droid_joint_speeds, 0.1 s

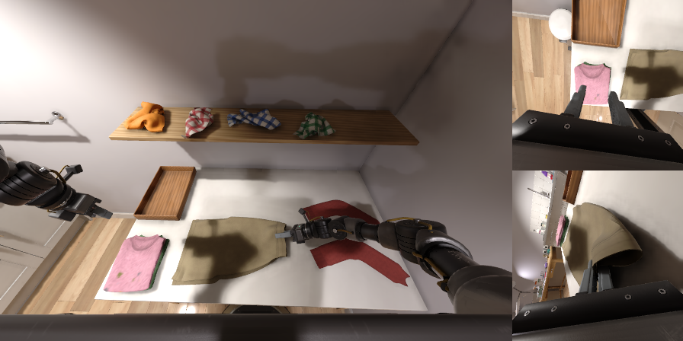R joints 42 33 -99 68 -9 33 -93, 433 -103 821, 2 90 -44, 57 -37 -73, 5. L joints 112 82 -117 123 -76 -5 -59, 389 495 1114, 17 -2 -99, -15 -99 0, 41. Torso joints 915. Base. Head 0 48. Camera 129 1 1609, 67 0 -74, 0 -100 0

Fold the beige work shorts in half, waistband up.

[-0.04, 0.10, 0.04, 0.07, 0.04, -0.04, 0.01, 1.00, 0.00, 0.04, 0.00, -0.02, 0.00, 0.00, -0.06, 0.63, 0.000, 0.000, 0.000, 0.10, 0.00, 0.00]
